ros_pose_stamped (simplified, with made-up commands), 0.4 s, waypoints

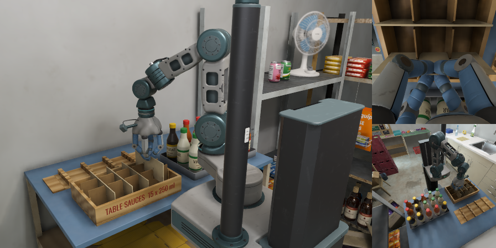R 436 84 129, 0 -2 -100, 72 -69 1, 2, tips 0 -10 155, 10 0 155, 0 10 156, -10 0 156. Base. Camera -469 641 613, 73 -60 -32, -63 -78 1
pose: {position: {x: 0.4355, y: 0.0839, z: 0.1294}, orientation: {x: 0.921, y: 0.391, z: -0.005, w: 0.008}}
gripper: {position: 0.0018}
thumb: {thumb_x: 0.0000, thumb_y: -0.0103, thumb_z: 0.1553}
index: {index_x: 0.0104, index_y: 0.0000, index_z: 0.1555}
middle: {middle_x: 0.0000, middle_y: 0.0105, middle_z: 0.1558}
ring: {ring_x: -0.0105, ring_y: 0.0000, ring_z: 0.1559}
base: {forward: 0.0000, left: 0.0000, turn_left: 0.000}

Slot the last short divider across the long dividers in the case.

pose: {position: {x: 0.4342, y: 0.0839, z: 0.1169}, orientation: {x: 0.921, y: 0.390, z: -0.003, w: 0.009}}
gripper: {position: 0.0003}
thumb: {thumb_x: 0.0000, thumb_y: 0.0152, thumb_z: 0.1368}
index: {index_x: -0.0277, index_y: 0.0000, index_z: 0.1225}
middle: {middle_x: 0.0000, middle_y: -0.0294, middle_z: 0.1208}
ring: {ring_x: 0.0291, ring_y: 0.0000, ring_z: 0.1209}
base: {forward: 0.0001, left: 0.0000, turn_left: 0.000}
